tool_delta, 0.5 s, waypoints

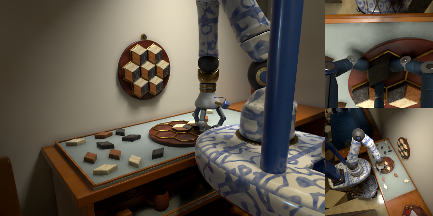R 157 338 951, -2 100 0, -100 -2 -7, 38, tips 0 -27 133, 23 14 133, -23 14 132. Base. Camera 374, -1 25 97, 100 3 0

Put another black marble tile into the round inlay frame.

R500499496500500500505t500497501i503501500m497501500 B500500500
